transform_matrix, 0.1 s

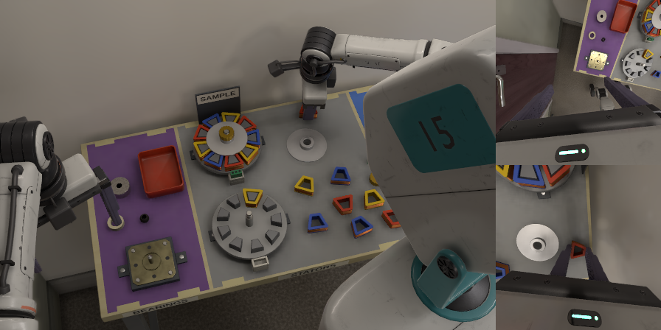R 622 -257 24, 16 -11 -98, 79 -58 19, 35. L 480 340 284, 0 0 -100, 0 -100 0, 128. Camera -10 344 1140, 44 -30 -85, -57 -82 -1
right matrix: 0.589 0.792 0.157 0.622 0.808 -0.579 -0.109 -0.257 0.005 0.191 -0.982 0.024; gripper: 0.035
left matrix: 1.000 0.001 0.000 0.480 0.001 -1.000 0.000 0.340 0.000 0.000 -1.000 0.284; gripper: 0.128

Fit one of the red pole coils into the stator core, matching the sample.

right matrix: 0.586 0.795 0.158 0.617 0.810 -0.576 -0.108 -0.251 0.005 0.192 -0.981 0.049; gripper: 0.027
